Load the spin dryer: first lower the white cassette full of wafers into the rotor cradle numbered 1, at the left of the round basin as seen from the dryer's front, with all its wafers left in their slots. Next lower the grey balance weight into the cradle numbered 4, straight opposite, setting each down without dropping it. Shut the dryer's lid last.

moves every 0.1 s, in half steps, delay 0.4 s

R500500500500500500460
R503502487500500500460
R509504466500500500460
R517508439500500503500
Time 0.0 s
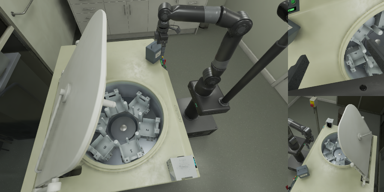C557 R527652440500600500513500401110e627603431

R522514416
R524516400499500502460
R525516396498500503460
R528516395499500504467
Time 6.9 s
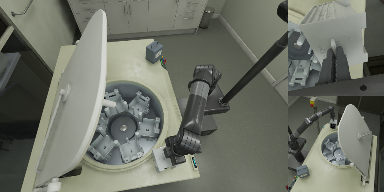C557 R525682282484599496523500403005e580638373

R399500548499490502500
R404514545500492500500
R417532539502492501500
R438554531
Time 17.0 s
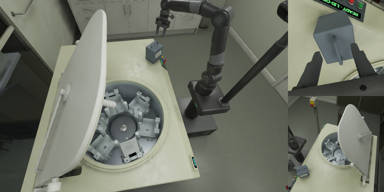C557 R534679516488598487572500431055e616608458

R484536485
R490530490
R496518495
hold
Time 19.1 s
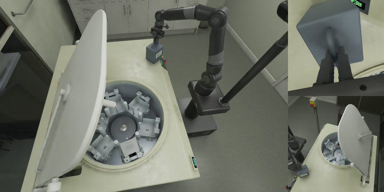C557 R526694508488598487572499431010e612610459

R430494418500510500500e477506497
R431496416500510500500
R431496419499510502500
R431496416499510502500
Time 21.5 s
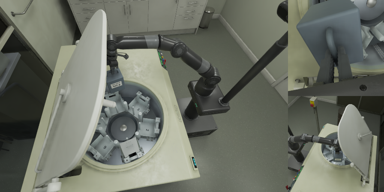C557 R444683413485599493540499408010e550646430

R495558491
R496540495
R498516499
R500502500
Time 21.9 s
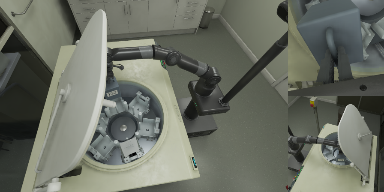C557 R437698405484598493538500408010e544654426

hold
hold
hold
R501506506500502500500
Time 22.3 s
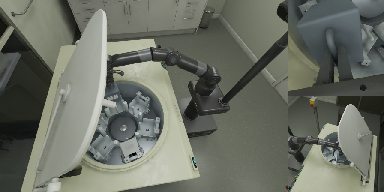C557 R435708404484598493538500408010e544655426

R498518509
R499532507
R500544503e496506515
R502552501
R502556501
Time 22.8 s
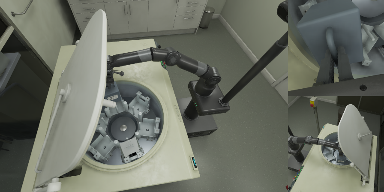C557 R435709404484598493538500407010e544655426

R501554498
R502554501
R503554500
R502556501
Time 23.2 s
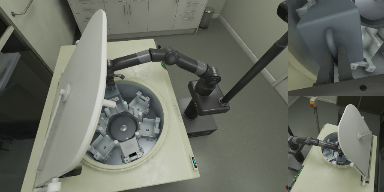C557 R435718405484598494537500407010e543656429

R500556500
R502554501
R503548500
R502542501
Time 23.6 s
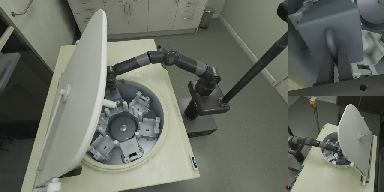C557 R435732405484598493538500407010e542658430

R500528500
R500516500
R501510498
R500508500
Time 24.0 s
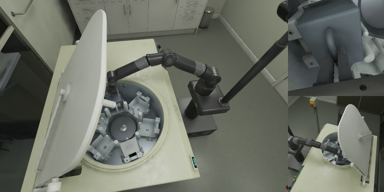C557 R436744405484598493537500407010e540661430

R502504501
hold
hold
hold
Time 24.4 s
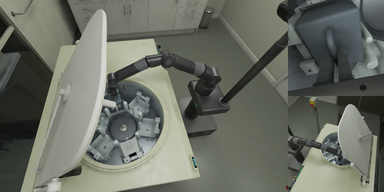C557 R435749405484598493538500407010e539664430

R500496500500500500500
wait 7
R500500500500500500514
hold
hold
hold
hold
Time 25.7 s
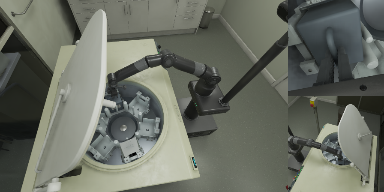C557 R435749405483598493537500407010e539664430

hold
R502496501500500500513
R506478502
R510456503
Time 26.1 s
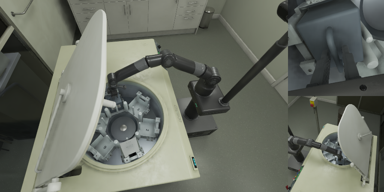C557 R435749405483598493538500407024e539664430

R523428503498500503500
R538412504497502508500
R553406503495502514500
R563412501494502518500
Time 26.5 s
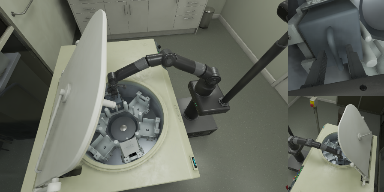C557 R436746405483598493538500407037e540662430

R570412501494502521500
R571412500491502521500
R571412500491500521500
R570412501492500519500
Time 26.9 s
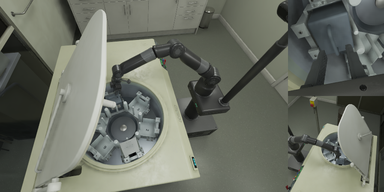C557 R443730406477597491537500407037e550645434

R568410500492502519500
R566408500491502521500
R561404497493502522500
R555400494493502522500
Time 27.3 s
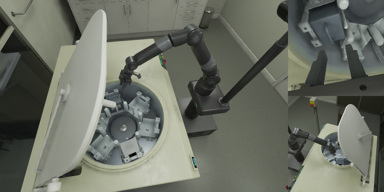C557 R460709405460591486536501407037e572624437

R545396492491502521500
R534392489491502521500
R524390486492500519500
R515386484494500521500
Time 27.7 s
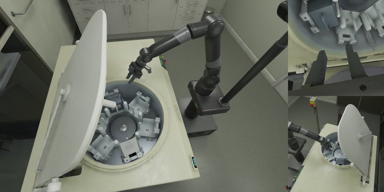C557 R474689405445582482534502406037e596610437

R505384481494502521500
R497384478492502519500
R490386477492502519500
R486384476492502519500
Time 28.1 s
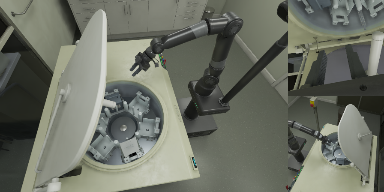C557 R481665402433571478533501406037e616605432

R486384476492502519500
R486386476492500519500
R486386476492500519500
R484386478492502519500
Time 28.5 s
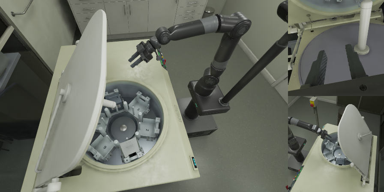C557 R480640398423559476531502405037e624603429

R486384476494502521500
R486384476494502521500
R486384476492502519500
R487384475492500519500
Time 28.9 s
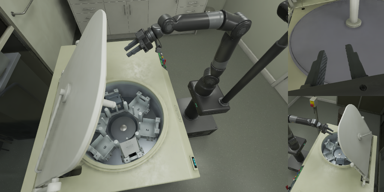C557 R477616393416547474530501405037e624603428

R486384476492500519500
R483386477494502521500e447510507
R473392476494502521500
R457406477492502519500
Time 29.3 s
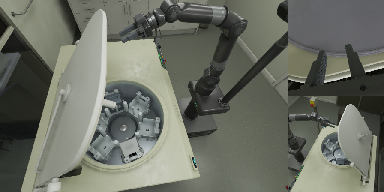C557 R474594388410535473529501404037e619604429

R436456475495500514500
R422500480
R431520487
R456518491
